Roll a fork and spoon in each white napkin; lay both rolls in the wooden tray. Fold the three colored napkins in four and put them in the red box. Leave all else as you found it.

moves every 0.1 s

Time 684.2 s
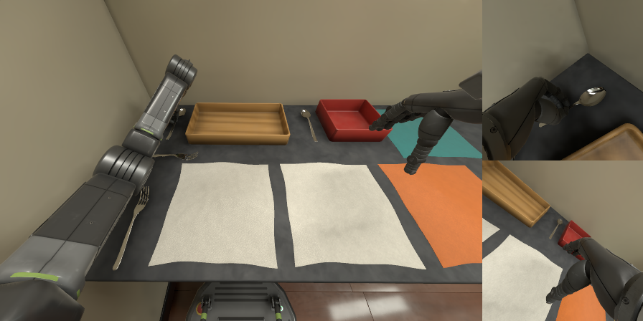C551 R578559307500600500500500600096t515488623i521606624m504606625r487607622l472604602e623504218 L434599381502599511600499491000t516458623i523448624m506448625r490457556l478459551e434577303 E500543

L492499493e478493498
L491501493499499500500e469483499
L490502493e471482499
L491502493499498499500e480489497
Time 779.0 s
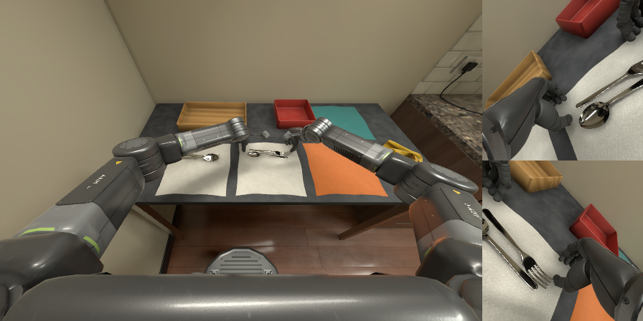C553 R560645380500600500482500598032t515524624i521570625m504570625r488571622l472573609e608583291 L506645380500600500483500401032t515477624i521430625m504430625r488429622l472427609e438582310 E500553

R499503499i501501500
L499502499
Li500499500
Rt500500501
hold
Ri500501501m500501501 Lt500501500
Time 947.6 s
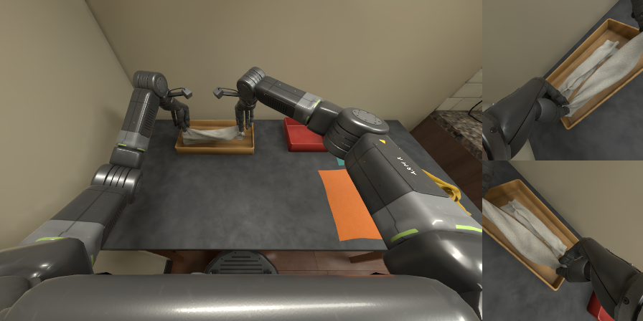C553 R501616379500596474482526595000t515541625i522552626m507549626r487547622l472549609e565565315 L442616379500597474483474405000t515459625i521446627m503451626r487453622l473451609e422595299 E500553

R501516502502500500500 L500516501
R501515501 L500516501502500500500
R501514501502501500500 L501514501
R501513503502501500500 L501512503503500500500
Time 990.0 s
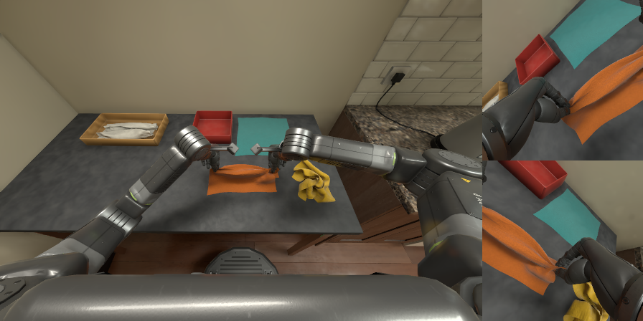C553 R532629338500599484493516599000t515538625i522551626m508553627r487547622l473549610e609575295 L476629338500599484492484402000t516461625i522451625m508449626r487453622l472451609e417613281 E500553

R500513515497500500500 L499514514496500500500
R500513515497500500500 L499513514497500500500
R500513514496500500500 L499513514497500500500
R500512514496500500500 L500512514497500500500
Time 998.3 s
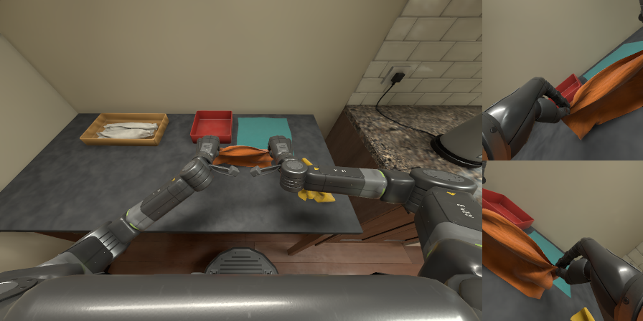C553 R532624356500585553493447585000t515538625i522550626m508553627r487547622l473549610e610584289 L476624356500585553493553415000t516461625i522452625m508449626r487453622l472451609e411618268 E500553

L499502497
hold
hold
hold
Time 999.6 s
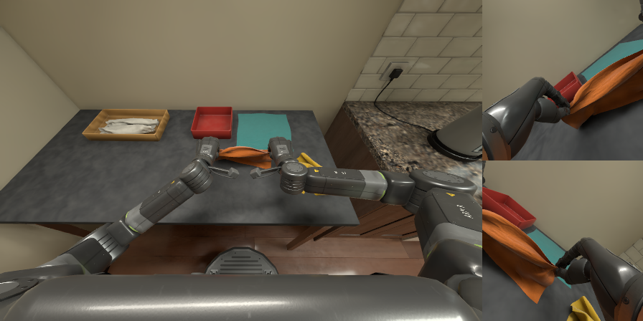C553 R532625354500585552493448585000t515538625i522550626m508553627r487547622l473549610e610584286 L476625354500585552493552415000t516461625i522452625m508449626r487453622l472451609e411618263 E500553

B451500501
B455500500
B466500500
B481500500
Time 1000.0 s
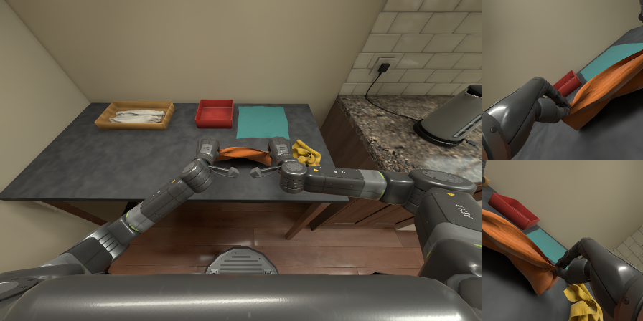C553 R532624356500584553493447584000t515538625i522550626m508553627r487547622l473549610e610585293 L476624357500585553493553416000t516461625i522452625m508449626r487453622l472451609e411619271 E500553

hold
hold
hold
hold
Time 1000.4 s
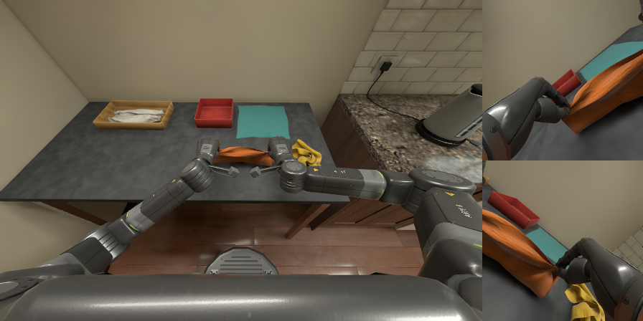C553 R532625355500585553493448585000t515538625i522550626m508553627r487547622l473549610e610585288 L476625355500585552493552415000t516461625i522452625m508449626r487453622l472451609e411618265 E500553

hold
hold
hold
hold
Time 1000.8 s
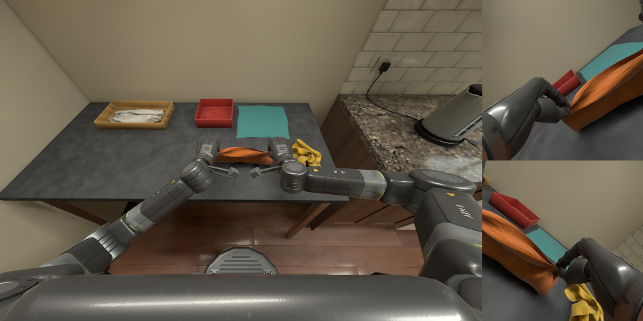C553 R532624355500585553493447585000t515538625i522550626m508553627r487547622l473549610e610585290 L476625356500585553493553415000t516461625i522452625m508449626r487453622l472451609e411618267 E500553

L500499501
hold
hold
hold
R500501495501500500500 L500501495501500500500
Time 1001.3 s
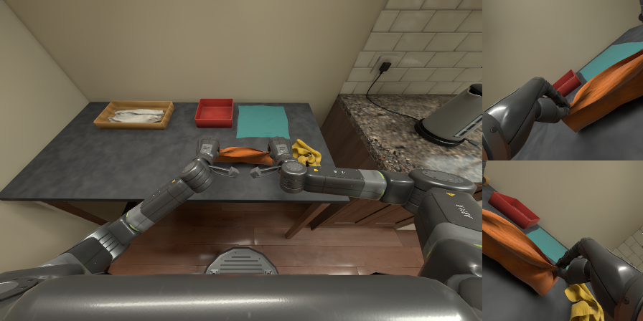C553 R532625355500585553493447585000t515538625i522550626m508553627r487547622l473549610e610585289 L476625356500585553493553415000t516461625i522452625m508449626r487453622l472451609e411618267 E500553

R500504492502500500500 L500504492502500500500
R500506490502500500500 L499506490503500500500
R500506489503500500500 L499507489503500500500
R500507488503500500500 L499507488503500500500
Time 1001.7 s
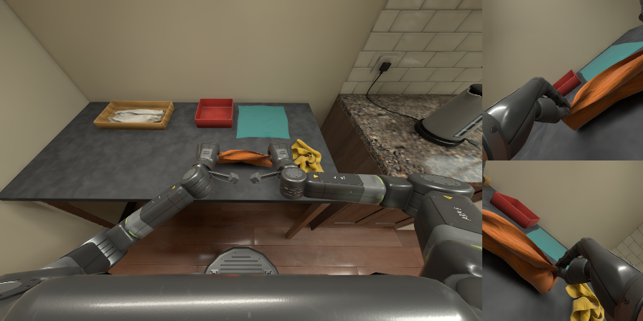C553 R532627352500583555493445583000t515538625i522550626m508553627r487547622l473549610e610587287 L476627353500583555493555417000t516461625i522452625m508449626r487453622l472451609e410620263 E500553

R500508487503500500500 L500508487503500500500
R500509487504500500500 L500509487504500500500
R500510486504500500500 L500510486504500500500
R500511485504500500500 L499511485504500500500
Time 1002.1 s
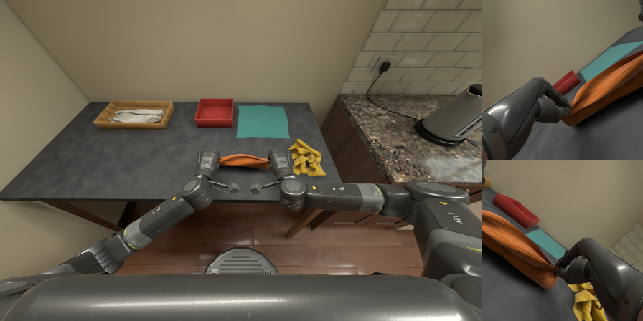C553 R532630348500581559493441581000t515538625i522550626m508553627r487547622l473549610e610591284 L476630348500581559493558419000t516461625i522452625m508449626r487453622l472451609e409622257 E500553

R500512485504500499500e499509494 L499512485504500500500
R500513485505500499500e498509494 L499512486505500500500
R500513486505500500500 L499513486505500500500
R500512487504500500500 L499513486505500500500
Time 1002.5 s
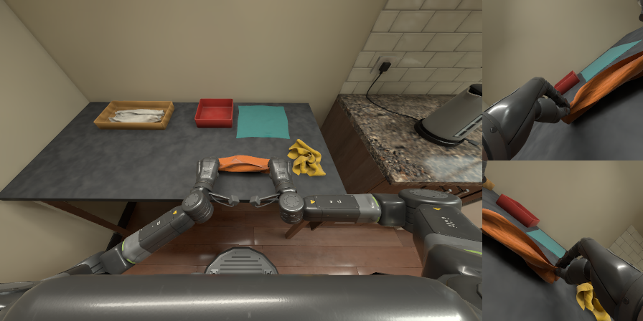C553 R532635342500577564493436577000t515538625i522550626m508553627r487547622l473549610e610594282 L476635342500577564493564423000t516461625i522452625m508449626r487453622l472451609e409623249 E500553

R500512487504500500500 L500513486504500500500
R500510487 L500510488
R500509488 L499509489
R500507490 L499508490e496499493
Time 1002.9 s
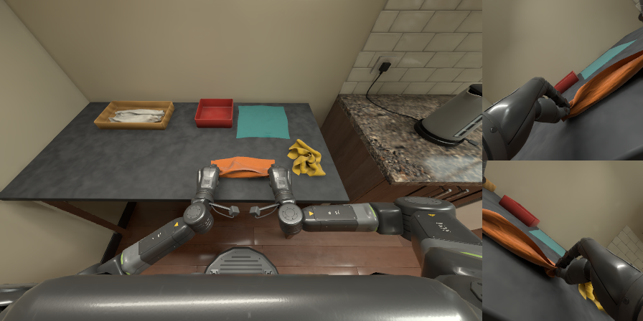C553 R532639337500574567493433574000t515538625i522550626m508553627r487547622l473549610e610598279 L476640338500574567493567426000t516461625i522452625m508449626r487453622l472451609e408624243 E500553

R500508490 L499508490
R500507491 L499506491
R500506492 L500505492
R500503495 L500503495
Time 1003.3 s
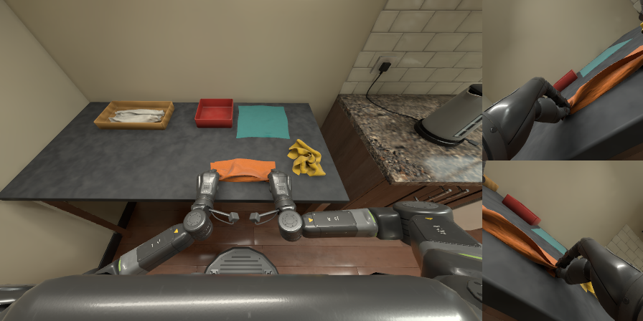C553 R532642334500575567493433574000t515538625i522550626m508553626r487547622l473549610e609600277 L476642334500574567493567426000t516461625i522452625m508449626r487453622l472451609e407624241 E500553

hold
hold
hold
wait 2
R500498500t504534483i497481491m497489494r500502500l499501500 L500498500t503467483i497516492m497511494r500499500l500498500
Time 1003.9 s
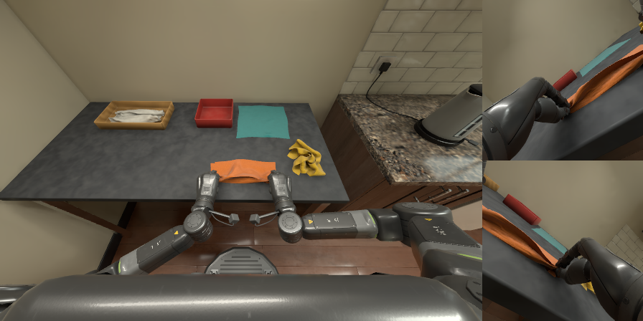C553 R532643333500575567493433574000t515538625i522550626m508553627r487547622l473549610e609600277 L476643333500575567493566426000t516461625i522452625m507449626r487453622l472451609e407624240 E500553

R499497500498500500500t502518492i498496497m497497496r500508501l498507501 L500497500499500500500t501483492i498504497m497502496r500492500l499493500
R499497500t501498498i499509499m498508498r500512501l498515501 L500497500498500500500t500503498i499488501m498490499r500487501l500485500
R499497500497500500500t501490500i500514501m499512500r500514500l500517500e500496504 L500497500497500500500t500511500i500484501m500488499r500485500l500484500
R500498500t501488500i500513499m499511500r500511500l501510499 Lt501513501i500486500m500486500r500489499l502492500
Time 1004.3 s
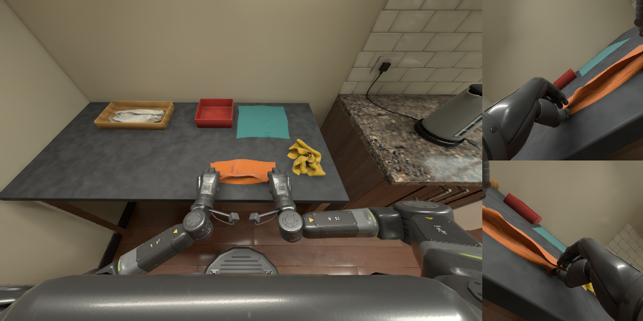C553 R532642333500577564493436576014t515534624i521562626m504562625r487561622l471565610e610599278 L476642333500576565493564424012t515466624i521438626m504440625r487438622l472435610e407624241 E500553

Rt500491501i500507500m499506500r500506499l502505499 Lt500509501i500493499m500493500l501495500
Rt500497500i500501499m500501500 Lt500503500i500499499r500498500
Ri500499500 L500499500i500501500
Rt500501500
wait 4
R499500501 L500500501
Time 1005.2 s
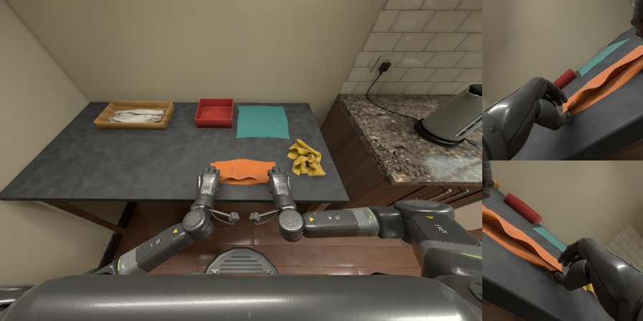C553 R532642333500577564493436577021t515529624i521565625m504565625r487565621l473568609e610599278 L476642333500577564493564424022t515472624i521435625m504435625r487435622l473433610e407624241 E500553

hold
L500500501
hold
hold
R500492497496500500500 L500492497496500500500
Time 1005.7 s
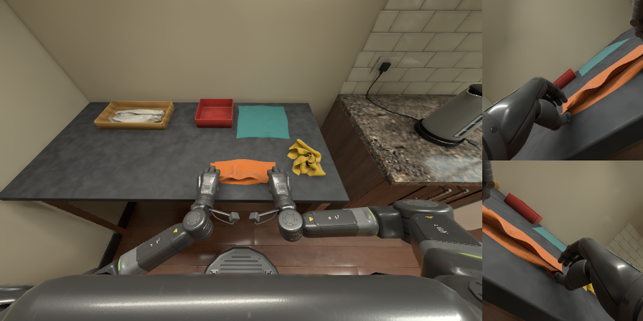C553 R532642333500577564493436577021t515529624i521565625m504565625r487565621l473568609e609599278 L477642333500577564493564424022t515472624i521435625m504435625r487435622l473433610e408624241 E500553

R501486493492500500500 L499486493492500500500
R501481493490500500500 L499481493489501500500
R501481496489500500500 L498481495488501500500
R502480501489500500500 L497479501488503501500
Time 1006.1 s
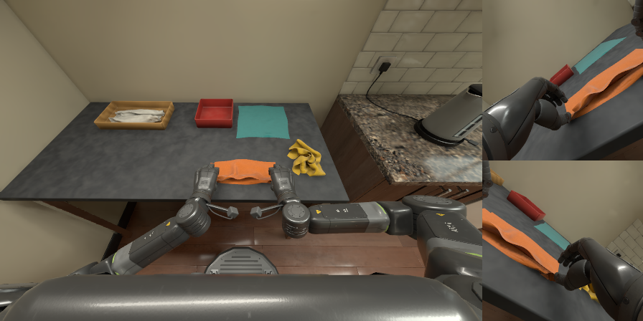C553 R532635330500585553493447585021t515529624i521565625m504565625r487565621l473568609e612595279 L476635330500585552492552415022t515472624i521435625m504435625r487435622l473433610e406623244 E500553

R503479505489500500500e506482510 L495479505487506503500e490489530
R505479509489500500500e506478512 L494478510487508504500e487484537
R506478512488500500500 L493478513486509504500
R508479514488500500500 L492479514485509504500
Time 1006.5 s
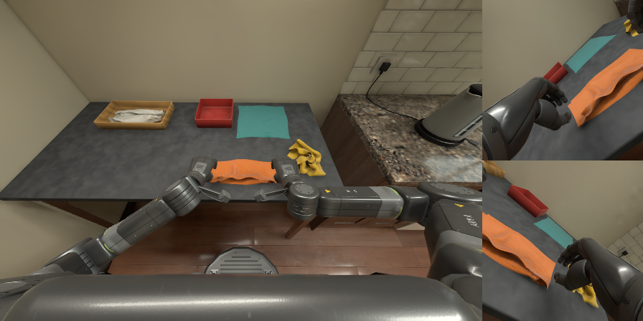C553 R534627333500592539493461592021t515529624i521565625m504565625r487565621l473568609e614587283 L474627334500593536480535409022t515472624i521435625m504435625r487435622l473433610e402617257 E500553

R509479514488500500500 L492480514485510504500
R512480513489500500500 L493482513487512503500
R515481512490500500500 L494484512490514503500
R518483511492500500500 L494486511492515502500
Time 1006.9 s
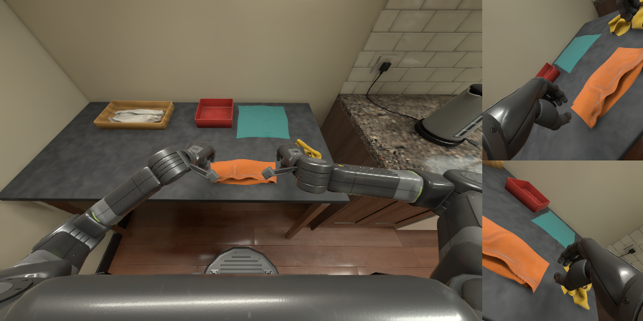C553 R539620338500597525493475597021t515529624i521565625m504565625r487565621l473568609e618578284 L471621338500598520463519409022t515472624i521435625m504435625r487435622l473433610e399609269 E500553

R519484510493500500500 L495487510493514502500
R520486509494500500500 L495489509494512501500
R520487509495500500500 L496491509494511501500
R519490508495500500500 L496493508495510501500
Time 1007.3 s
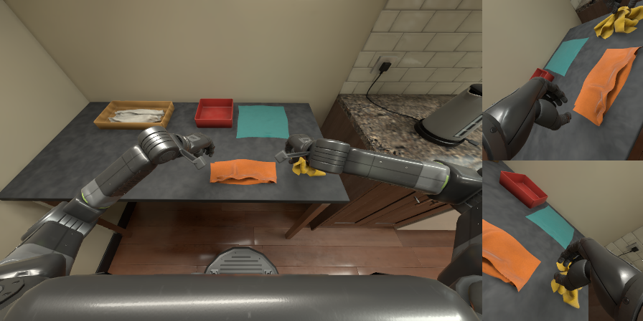C553 R546616341500598518493482598021t515529624i521565625m504565625r487565621l473568609e623572281 L469618341501599513450511414022t515472624i521435625m504435625r487435622l473433610e395602275 E500553

R518491507495500500500 L497493507496509502500
R512494504 L498496504497506501500
hold
hold
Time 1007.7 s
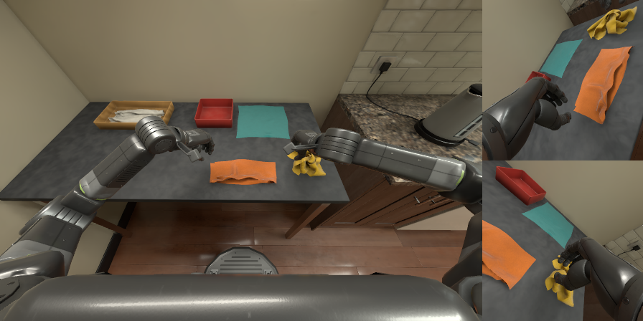C553 R551613343500599514493486599021t515529624i521565625m504565625r487565621l473568609e625568278 L468616343500600508442507419022t515472624i521435625m504435625r487435622l473433610e395599278 E500553

hold
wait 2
R499499498
L500499498
hold
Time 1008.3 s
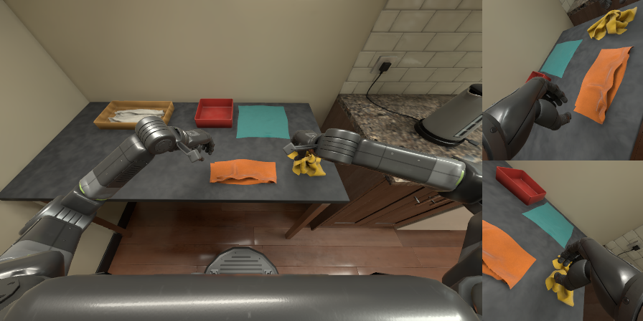C553 R551613343500599514493486599021t515529624i521565625m504565625r487565621l473568609e625569279 L469616343500600508442507419022t515472624i521435625m504435625r487435622l473433610e395599278 E500553

hold
hold
R491503502499499500500t500497500i500503500m500503500r500503500l500502500 L503503502500496500500t500502500i500497500m500498500r500497500l500498500
R482507504497498500500e487504517 L507506504499492500500
R475512506496498500500i500502500m500502500e482505523 L510511506498488499500i500498500r500498500
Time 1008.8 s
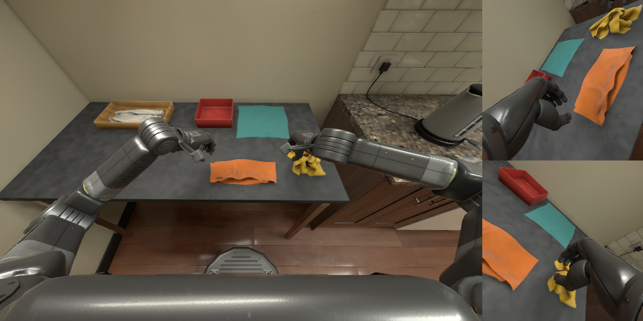C553 R548615344500599512492488599025t515527624i521567625m504567625r487567621l473569609e623570282 L470617344500600508447507416025t515473624i521433625m504433625r487433622l473431610e397600279 E500553

R474514507496497500500e480508522 L510513507497487499500
R473519507495497500500e479511521 L511517507497485499500
R474522507495496500500 L511520507497484499500
R477524506495496500500 L510522506497484499500
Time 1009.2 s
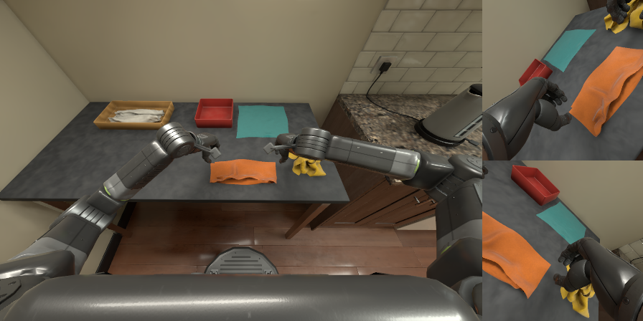C553 R538622346500600505488495599027t515526624i521567625m504568625r487568621l473569609e615573290 L474624346500600504464504407026t515473624i521433625m504433625r487432622l473431610e404605280 E500553

R481526505495496500500 L509524506498486500500
R486527503 L507524505498489500500
R489527502498498500500 L506524504498493500500
R492525502498499500500 L504522504499495500500
